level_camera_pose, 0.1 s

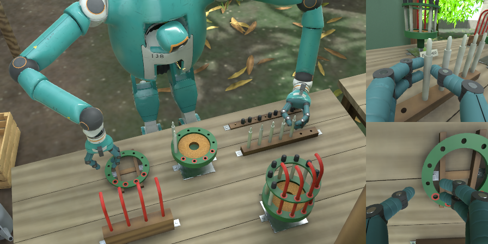R -312 1195 846, 1 100 -1, 96 0 28, 37, tips 0 -28 146, 12 27 147, -12 27 147. L 357 1183 997, -32 7 -95, -95 0 32, 7, tips 0 13 145, 12 -11 146, -12 -12 146. Base. Camera 1273, -3 76 65, 100 4 0
R422799461501600499596500528037t500500500i500500500m500500500 L589796499468507405405500532007t500500500i500500500m500500500 B500500500

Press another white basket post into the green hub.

R422799461501600499596500528038 L589796499468507405405500532000t500482491i500514494m500513495
